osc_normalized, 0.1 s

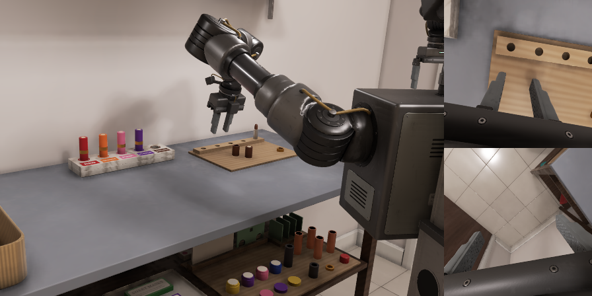R 572 -311 263, 0 0 -100, 0 100 0, 110. L 637 365 99, 27 13 -95, 44 -90 0, 38. Base. Camera -761 623 460, 94 -18 -29, -17 -98 5

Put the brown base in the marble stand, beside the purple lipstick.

[0.000, 0.000, 0.000, 0.000, 0.000, 0.000, -1.00, 0.003, -0.089, -0.036, 0.001, -0.001, -0.008, 0.32, 0.000, 0.000, 0.000]
